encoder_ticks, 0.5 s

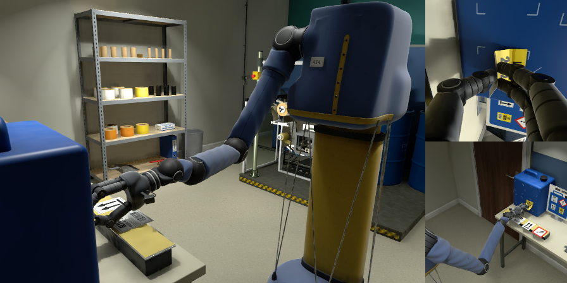R joints 30 8 -26 77 19 -30 15, 1119 -143 108, 97 -4 -22, 22 -1 98, 0, tips 0 -9 176, 15 9 178, -15 10 178. Torso joints 816. Base. Camera 1397 572 482, -69 -68 -25, -71 71 1
2384,2139,1751,2922,2263,1712,2215,0,0,-9,176,15,9,178,-15,10,178,816,0,0,2048

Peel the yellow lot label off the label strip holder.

2399,2137,1776,2910,2205,1672,2264,0,0,-6,175,15,7,177,-15,6,177,816,0,0,2048
